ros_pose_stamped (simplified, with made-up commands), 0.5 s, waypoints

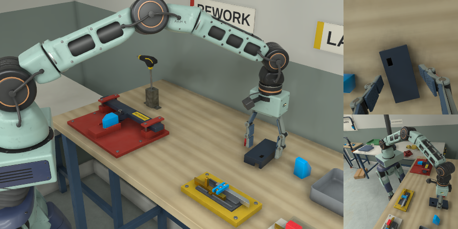R 694 -34 37, 1 1 -100, -55 84 0, 84. Base. Camera 152 -938 667, 24 86 -45, 96 -28 -1
pose: {position: {x: 0.6944, y: -0.0337, z: 0.0367}, orientation: {x: -0.285, y: 0.959, z: 0.002, w: 0.005}}
gripper: {position: 0.0836}
base: {forward: 0.0000, left: 0.0000, turn_left: 0.000}

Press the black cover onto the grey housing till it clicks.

pose: {position: {x: 0.6943, y: -0.0337, z: 0.0295}, orientation: {x: -0.285, y: 0.959, z: 0.002, w: 0.005}}
base: {forward: -0.0002, left: 0.0001, turn_left: 0.000}
